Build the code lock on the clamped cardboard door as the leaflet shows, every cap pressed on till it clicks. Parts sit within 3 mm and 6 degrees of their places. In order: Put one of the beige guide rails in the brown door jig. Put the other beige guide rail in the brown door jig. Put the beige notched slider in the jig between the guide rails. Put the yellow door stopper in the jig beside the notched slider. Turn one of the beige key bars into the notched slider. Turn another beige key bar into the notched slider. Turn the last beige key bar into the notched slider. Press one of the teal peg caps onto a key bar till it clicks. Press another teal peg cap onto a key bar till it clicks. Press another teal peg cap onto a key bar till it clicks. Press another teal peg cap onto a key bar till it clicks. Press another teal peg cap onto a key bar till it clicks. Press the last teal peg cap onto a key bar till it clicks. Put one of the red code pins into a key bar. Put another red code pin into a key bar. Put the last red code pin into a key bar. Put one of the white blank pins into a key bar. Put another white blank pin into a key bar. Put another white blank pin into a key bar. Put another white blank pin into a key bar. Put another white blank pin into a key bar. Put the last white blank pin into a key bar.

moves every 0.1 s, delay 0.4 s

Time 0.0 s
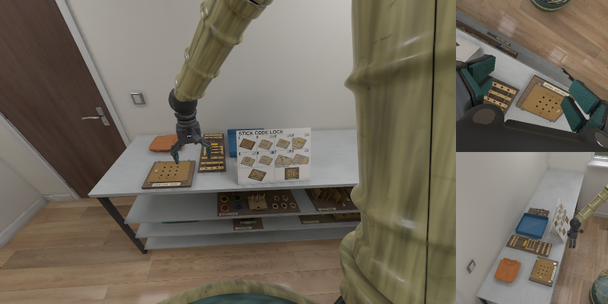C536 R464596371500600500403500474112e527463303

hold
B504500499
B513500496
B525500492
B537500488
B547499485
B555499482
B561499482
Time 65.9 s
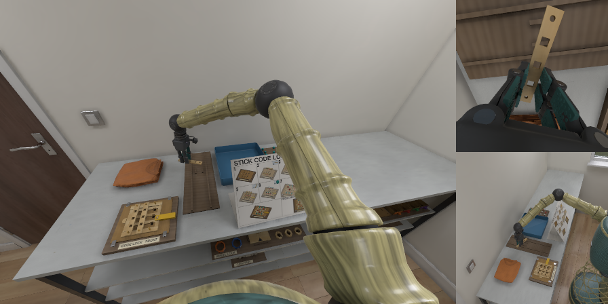C536 R436641422500600501475501403022e534537371

R488500462499518500500e487482490
R488500463499518500500e486483489
R488499463500518500500e485482488
R489500462500517500500
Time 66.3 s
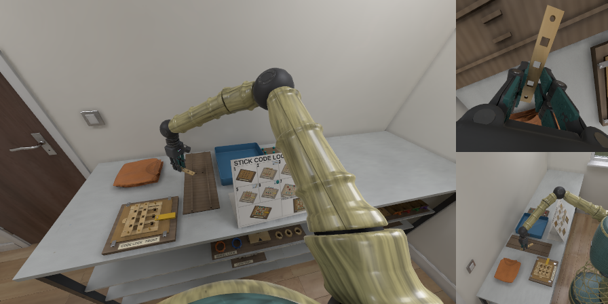C536 R431641406500600501450501413022e531529367

R489499461499517500500
R489500461499518500500
R488500460499518499500e480483484
R488499460499517499500e479484483
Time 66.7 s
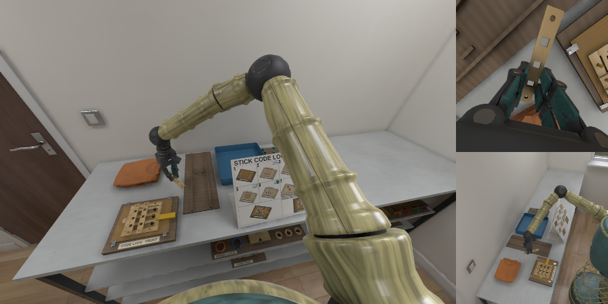C536 R426641390500600501429501430022e525521362

R488500459500517500500e478483481
R488502459500517500500
R489504464499515500500
R491506471499512500500
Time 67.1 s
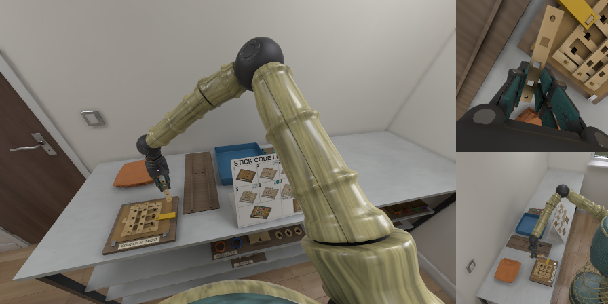C536 R421641373501600500412501452022e516512355

R495510483500507500500
R498513493500503500500
R499511499
R500507500
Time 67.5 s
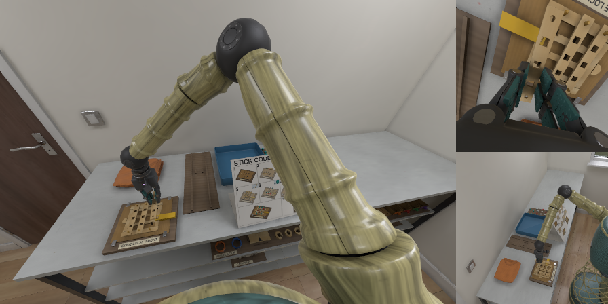C536 R416642356501600500403501475022e505505346

R500503500
Re502502502
hold
hold
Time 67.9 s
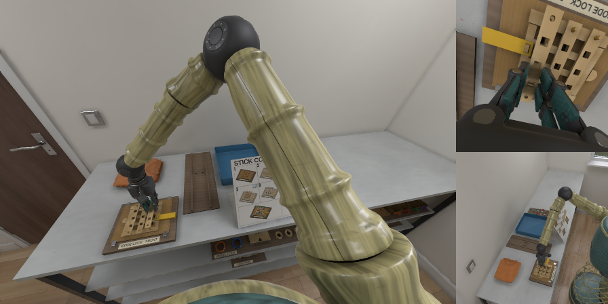C536 R414647351501600500402501482022e500506344

R500500499
R500501498
R500502499
R500503500500500501500
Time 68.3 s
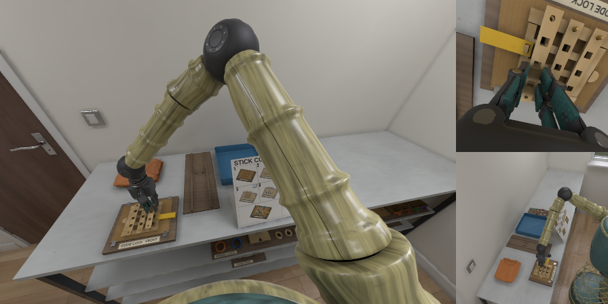C536 R414647351501600500402501481022e500506344

R500503500
R501502499
R501502499
R500503500
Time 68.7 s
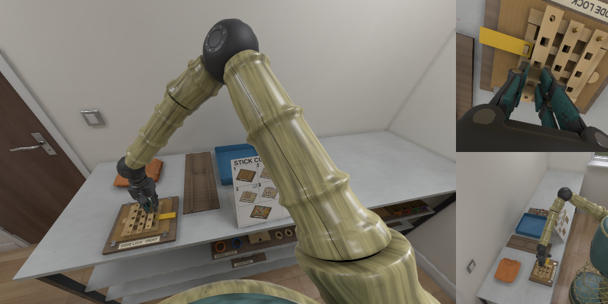C536 R414648351501600500402501481022e500506344

R500504500
R500505500
R500506500
R500506500
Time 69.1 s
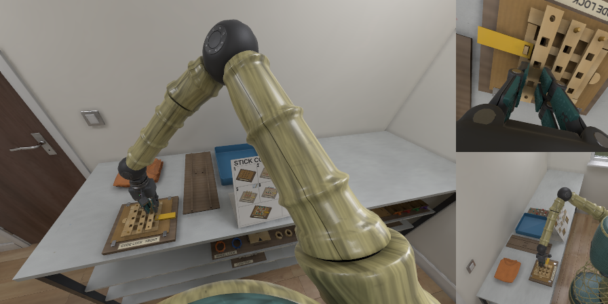C536 R415649351500600500402500481022e500507344

R500504500
R500502500
hold
hold
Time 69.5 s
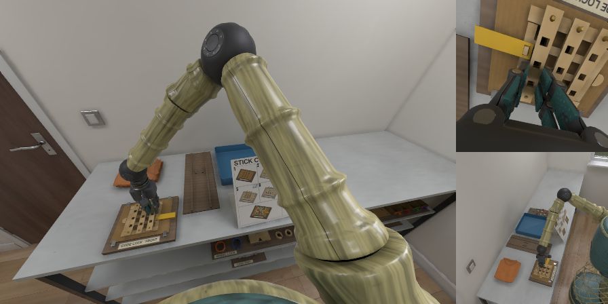C536 R415651351500600500402500481022e498508345

R500500500500500500510
R500500500500500500505
hold
hold
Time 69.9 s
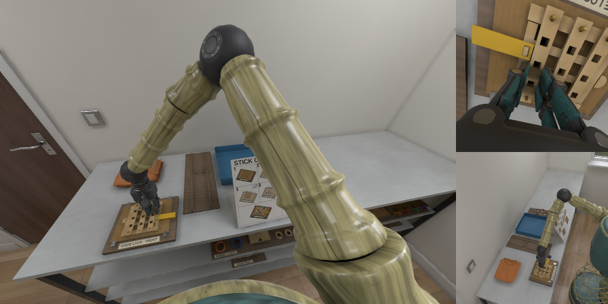C536 R415652351500600500402500481022e498508345

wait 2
R500491500
R501481500500500500497e510491499
R507472504e519486500
R515469511e527484501
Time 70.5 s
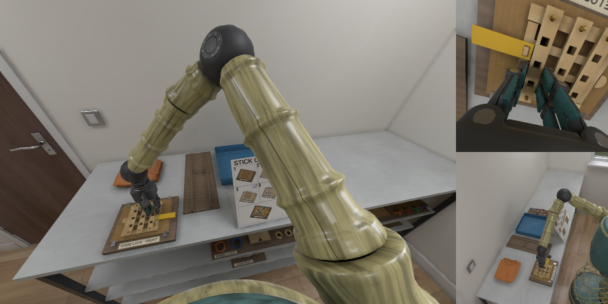C536 R415652351500600500402500481027e498508345

R527471520e536484504
R537477527e543488507
R543484532e545492509
R545491533e545496510
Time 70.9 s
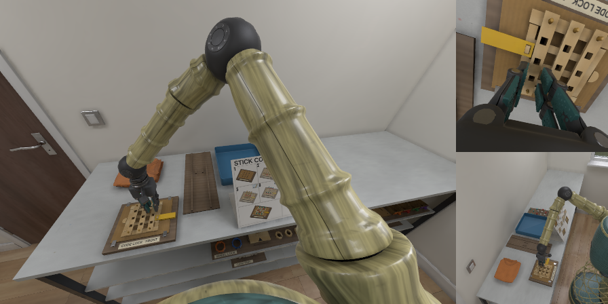C536 R416646352500600500402500481024e502505344

R545494534e543499510
R546497534e542501509
R546499534e541502508
R546500533e540504507
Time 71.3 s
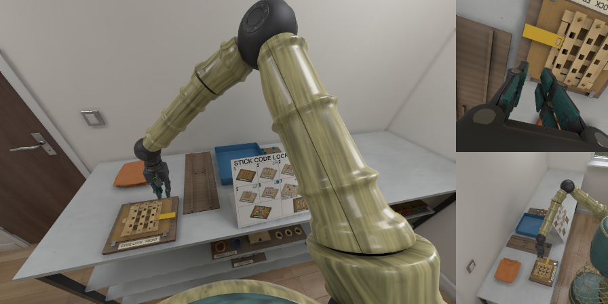C536 R430635362500600500402500481024e520499347

R545500533e540505506
R545500533e538506505
R545500534e538506504
R546500534e538507503
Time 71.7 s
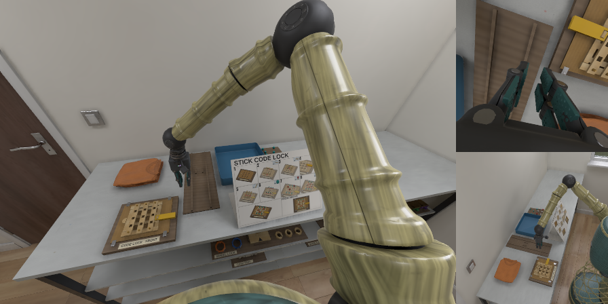C536 R450634377500600500402500481024e539499351

R546500533e537508502
R546500533e536509501
R545499534e534510501
R545500534e533511500
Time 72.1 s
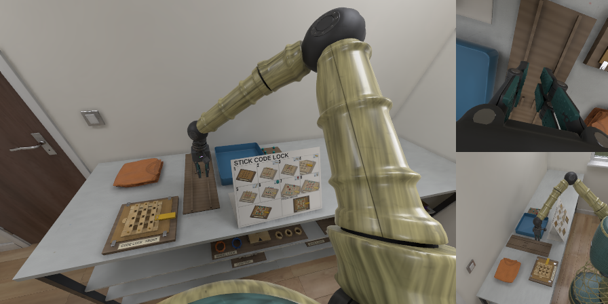C536 R470634391500600499402500481024e557502353

R545500533e532511499
R546500532e530511499
R546499533e528512499
R545500534e526513499
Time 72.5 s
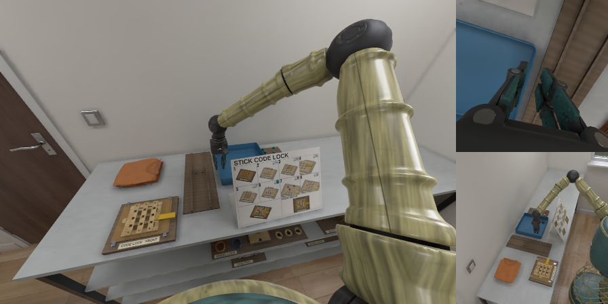C536 R490634406500600499402500481024e573506354

R545500533e524513499
R545500533e523514500
R545500533e521515500
R545500533e518515500
